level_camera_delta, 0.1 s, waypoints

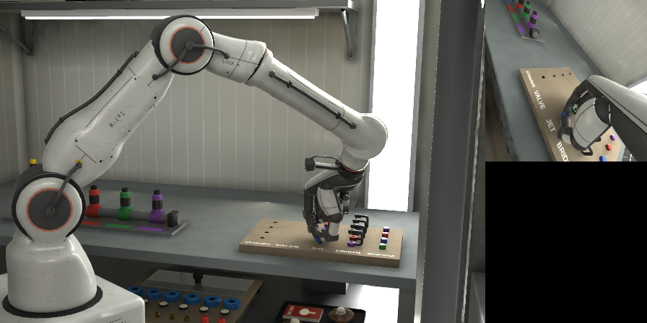R 179 445 1375, -1 100 0, -33 0 94, 0, tips 24 50 155, 27 80 157, 9 62 90, -14 58 81, -31 59 73. Base. Camera 472, 0 19 98, 100 -1 0

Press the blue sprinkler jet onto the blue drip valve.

R497488502500500500501t501510496i501491496m500502499r500500500l500500499 B500500500
